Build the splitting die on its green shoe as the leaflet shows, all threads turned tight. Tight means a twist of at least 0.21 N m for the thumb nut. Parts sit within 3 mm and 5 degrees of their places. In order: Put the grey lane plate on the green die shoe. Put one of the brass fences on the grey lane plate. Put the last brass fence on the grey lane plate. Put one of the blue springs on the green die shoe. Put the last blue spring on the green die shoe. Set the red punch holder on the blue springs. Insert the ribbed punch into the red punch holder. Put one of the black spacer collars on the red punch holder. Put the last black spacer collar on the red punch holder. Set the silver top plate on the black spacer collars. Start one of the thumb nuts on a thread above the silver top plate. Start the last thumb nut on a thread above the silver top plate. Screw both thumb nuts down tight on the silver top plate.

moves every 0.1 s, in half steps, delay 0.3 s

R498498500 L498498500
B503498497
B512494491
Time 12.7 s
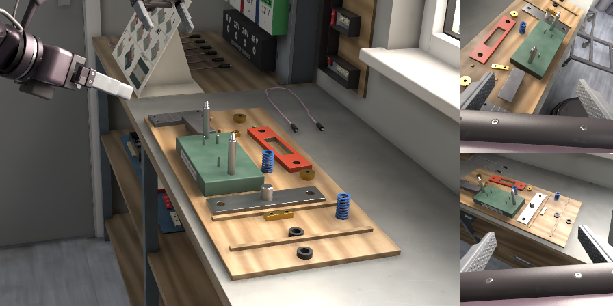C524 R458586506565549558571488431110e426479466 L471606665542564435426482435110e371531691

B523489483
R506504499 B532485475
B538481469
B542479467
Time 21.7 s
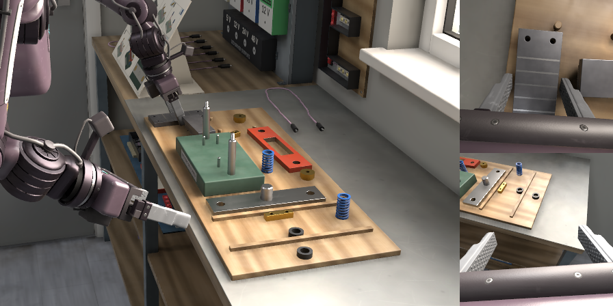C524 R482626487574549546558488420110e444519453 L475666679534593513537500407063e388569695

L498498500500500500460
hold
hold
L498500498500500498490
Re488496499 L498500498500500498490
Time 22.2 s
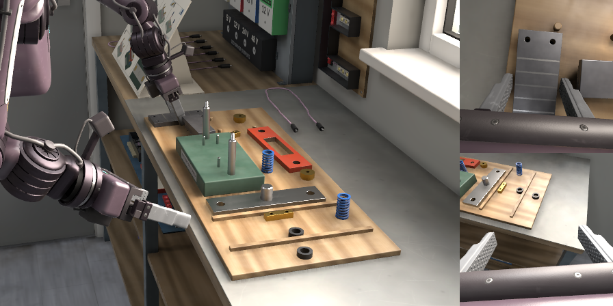C524 R482626487574550546558488420110e444519453 L475666679534593513537500407056e388569695

Re468492497 L498500498500500500490e506494500
Re454490494
Re448490494
Re446492496
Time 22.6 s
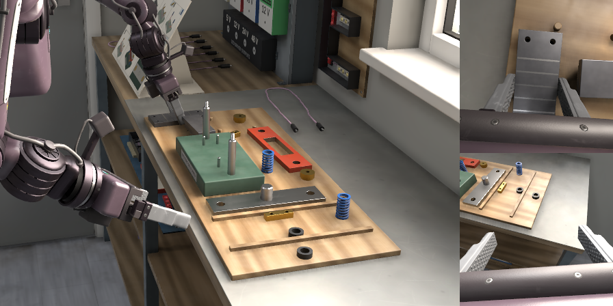C524 R482626488574550546558488420110e442519453 L475666679534593514537500407056e388569695

Re444494495
Re442496497
Re442498499
Re442500501
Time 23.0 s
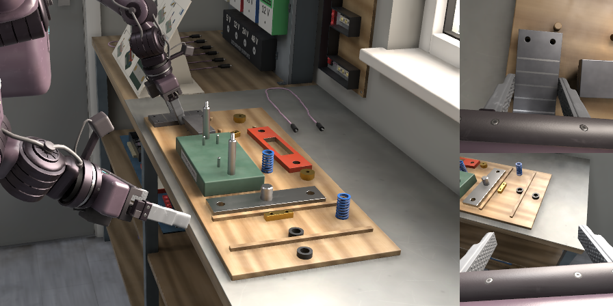C524 R482626488574549546558488420110e432517451 L475666679534593514537500407056e388568695

Re442504501
Re440506501
Re440510503
Re440514505
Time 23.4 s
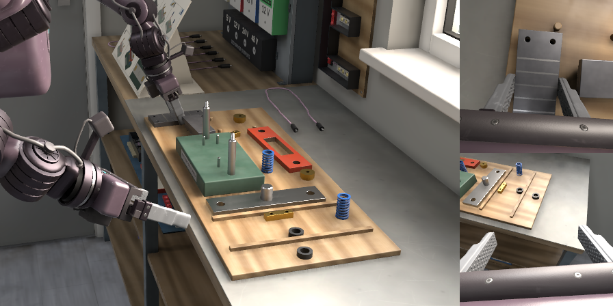C524 R482626488574549546558488420110e419517451 L475666679534593514537500407056e388568695

Re440516507
R498498498e440520509
Re437524511
R500500500500498500460e450526508 L498498500
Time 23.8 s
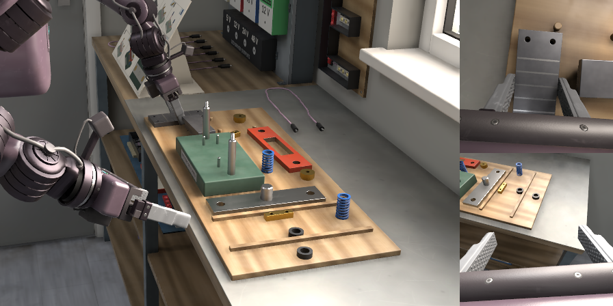C524 R482626488574549546558488420110e405519452 L475666679534593514537500407056e389568695

R509504514500492502500e494516494 L498484498
R519512529498486504500e541506476 L500464498500502500500
R530520545498478506500e564514465 L508434490500506498500
R539524558498470506500 L509412478500512498500
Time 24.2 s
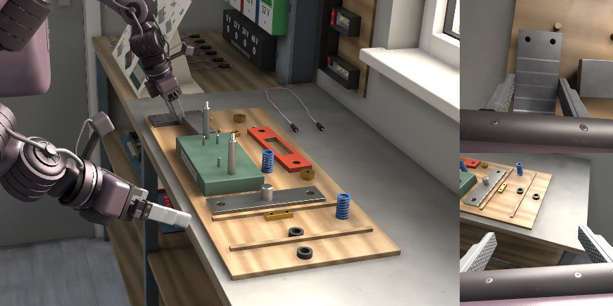C524 R482626488573549547559488420110e392525454 L475666679534593513537500407056e389568695

R543528564498466508500 L512406462502522498500
R543528566496466508500 L518408451502532498500
R543528568494466508500 L520418445500536500500
R543526568494466508500 L523432443500536500500
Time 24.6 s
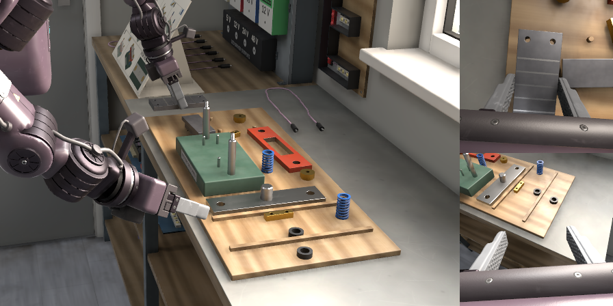C524 R490631500560553559574490433072e404529447 L476652676535593511530500405056e386565695

R543526566494466506500 L523442441500538498500
R543528566494466506500 L523450443500538498500
R543528566494466506500 L521456443500538500500
R543526566494466506500 L519460441500538500500
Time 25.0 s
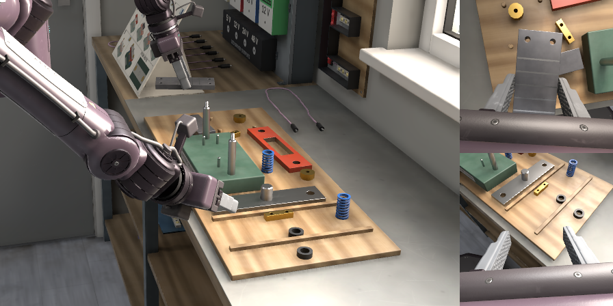C524 R499636513542559569588492453070e422539440 L480638666536593503507500400056e389563696

R543528564492466504500 L519464443498536498500
R541528564492466504500 L516470445498536498500
R541528564492466504500 L518474445500536498500
R543530562492466504500e599564563 L519478443500538500500e552492490
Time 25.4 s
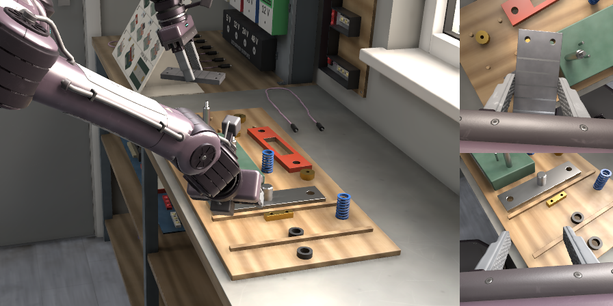C524 R510644530518564575598495481070e442555440 L486628651535593491474500404056e397562695

R543530562490466502500 L517484443500538500500e555490488
R543528562490466502500 L516486445500536498500
R536526556492470502500 L514492445500536498500
R528522547494476500500 L516496445498536500500
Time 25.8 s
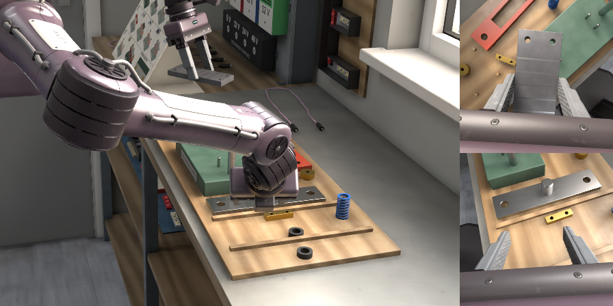C524 R521651544496568573600498508070e462571450 L491624639531593481447500415056e407561694

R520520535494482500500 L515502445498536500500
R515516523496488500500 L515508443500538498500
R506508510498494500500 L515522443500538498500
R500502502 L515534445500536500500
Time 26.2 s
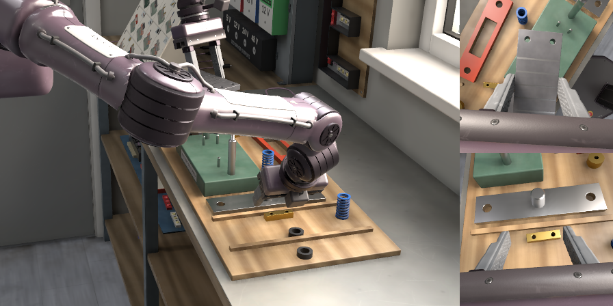C524 R529657555480572566596500529070e481578469 L495624626524593472426499433056e418561690

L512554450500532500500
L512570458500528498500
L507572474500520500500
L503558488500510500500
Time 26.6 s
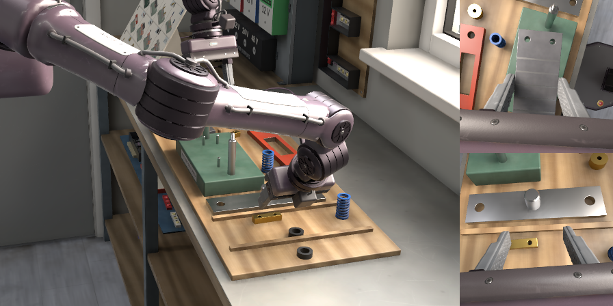C524 R531658558477573564594500533070e485578476 L499631614516593467410500457056e429563684

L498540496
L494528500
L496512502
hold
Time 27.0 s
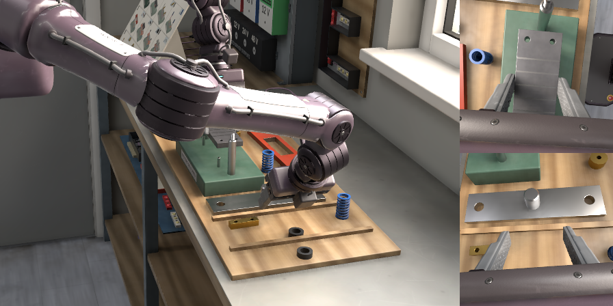C524 R531659558477573565594500533070e485578476 L501647608511593465405500469056e436569679

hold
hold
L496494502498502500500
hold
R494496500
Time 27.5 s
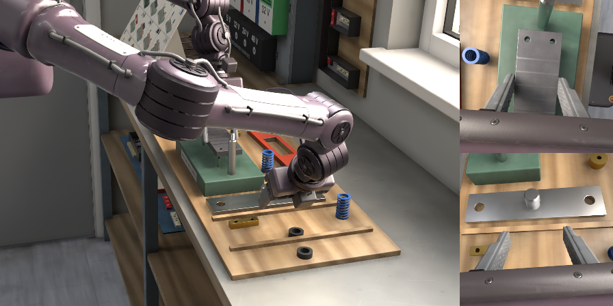C524 R531659558477573565594500533070e485578476 L501650608511593465405500469056e436571678

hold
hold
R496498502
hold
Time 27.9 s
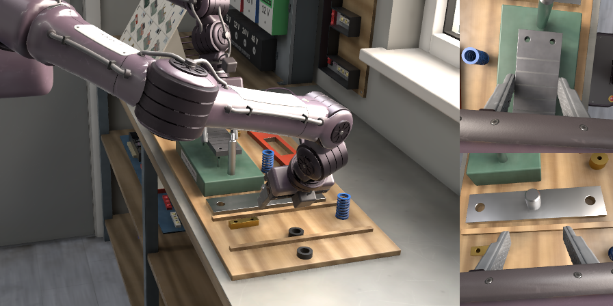C524 R530658558477573565594500533070e485578475 L501650608511593465405499470056e436571678

R494498500
R486496495 L496498502
R472494489498498498500 L494504504
R459492482 L492506506
R451492478498500500500 L494502504
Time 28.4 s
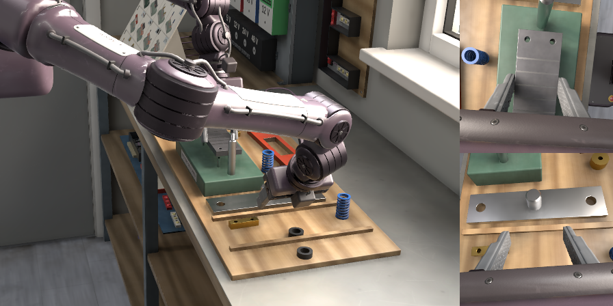C524 R530658557477573564594500533070e485578475 L501650608511593465405499470056e436571678

R447494476496500500500 L498500500
R447498476 L498502500
R457502480498500498500 L498504500
R469510487 L498504502500500500500
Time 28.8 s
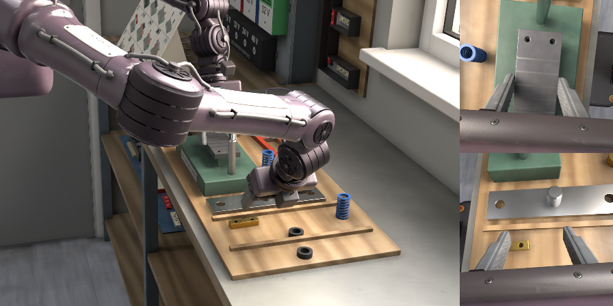C524 R523657554478574563594500534070e480577468 L500652609511593465405500470056e435572679

R480518499 L498500504
R488524507
R494524508
R498520504
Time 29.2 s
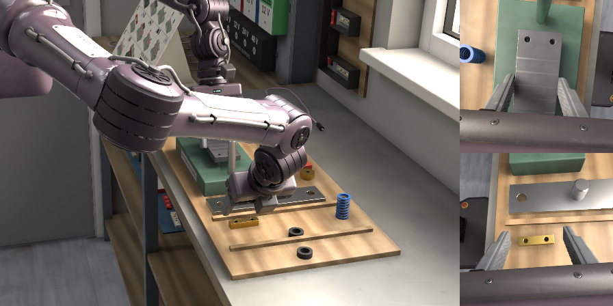C524 R513659549479575562594499533070e474576461 L500654609511593465405500470056e436573678

R496516502
R496510502
R498504500
hold
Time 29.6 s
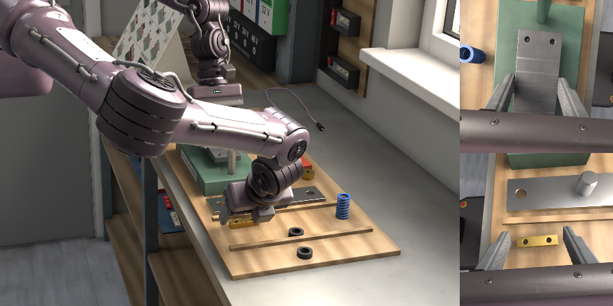C524 R512664550478575562594500533070e475578462 L501654609511593465405500470056e436573678

hold
L496502502
L496510502
L496510502
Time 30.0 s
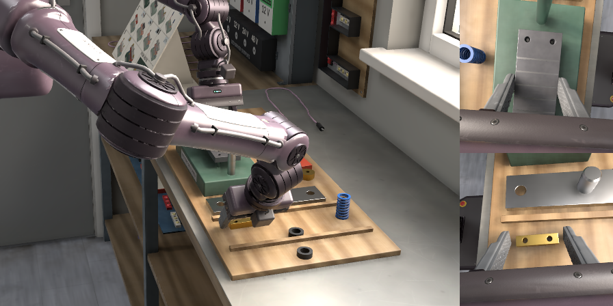C524 R512666550478575562594500534070e475579463 L501654609511593465405500470056e436573678

L498506504
L498504504
L496502504
L496500502
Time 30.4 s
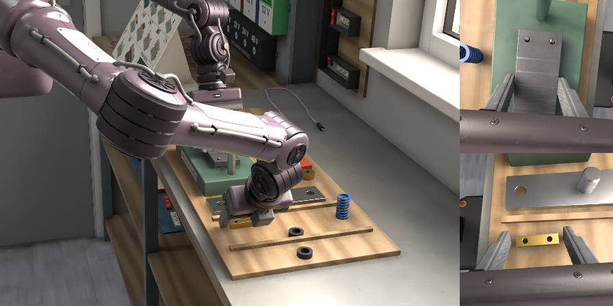C524 R512665550478575562594500534070e475579463 L500657609511593465405500470056e436574678

hold
hold
R496498502500498500460 L496500502500500500510
R496498502500498500460
R498498502500500500460
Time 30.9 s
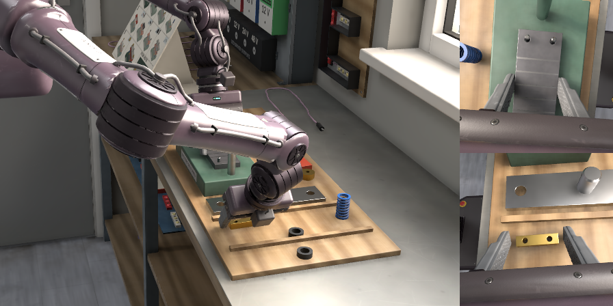C524 R512665550478575562594500533070e475579463 L500658609511593465405500470056e436575678

hold
hold
R498498502500500500460
R498498500500500500490
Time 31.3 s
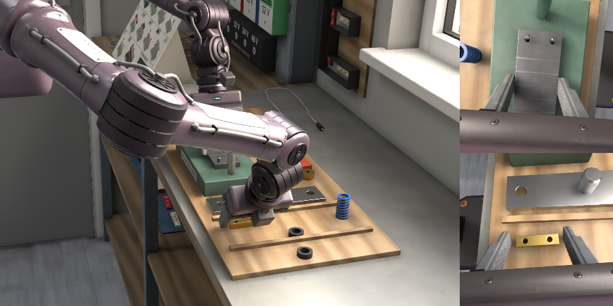C524 R512665550478575562594500534062e475579463 L500658609511593465405500470059e436575678

R498498500500500500490
R496498500500500500490 L498486502e506488498
L498462504500498500500
L500446510500490500462
L501446518500478500500
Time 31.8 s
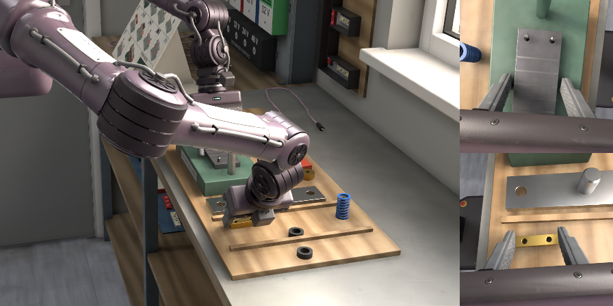C524 R512665551478575562594500534056e475579463 L500658609511593465405500470066e436575678

L503454526500470500500
L503466532502466500500
L502474534502464500500
L502480534500464500500
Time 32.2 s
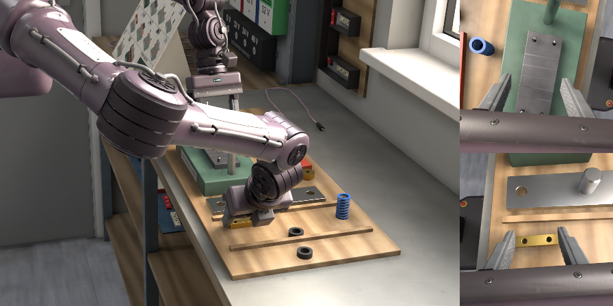C524 R512665550478575562594500534056e475579463 L501647612515593466409500459062e434570680

R498488502 L502484534500464500500
R498472502 L500488534502464502500
R498448504 L500490534502462502500
R496428510 L503492532500462500500
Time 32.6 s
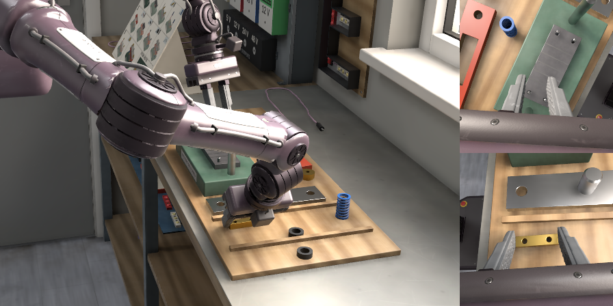C524 R512665550478575562594500534056e475579463 L502642619523593472423500436028e429568684

R493414522 L500494534500464500500
R490408540 L500494536502464500500
R485412557500500500500 L500496536502464500500
R481424573 L502498534500464500500
